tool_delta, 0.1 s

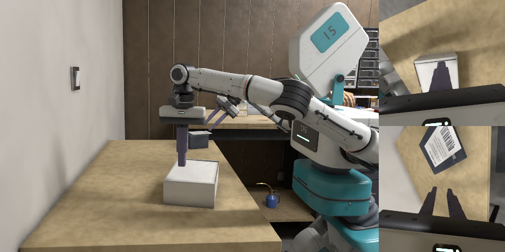R 100 270 1499, -69 71 -15, 71 62 -34, 30. L -17 265 855, 0 100 0, -99 0 13, 0. Base. Camera 404, 0 18 98, 100 -2 0

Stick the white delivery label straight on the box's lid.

R559503484512493473500 L500500500500500500500 B500500500
